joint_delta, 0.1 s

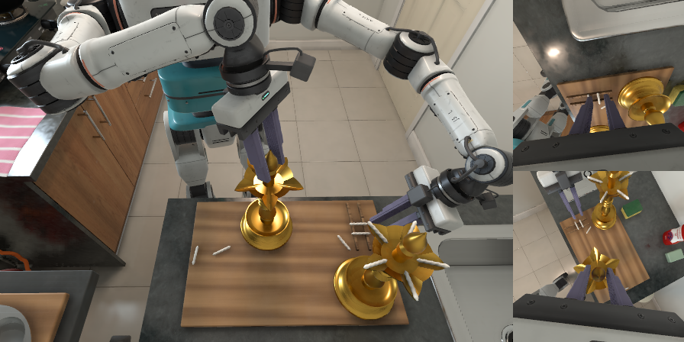R joints 99 4 -72 80 -93 97 33, 481 74 266, 19 17 -97, 69 -73 0, 38. L joints 79 43 -82 48 -70 89 81, 563 324 62, -9 -43 -90, 98 -21 0, 27. Torso joints 378. Base. Camera 781 -15 675, -58 12 -81, 21 98 -1

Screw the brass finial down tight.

R515454493402533545414500 L500500500499500500500500 B500500500
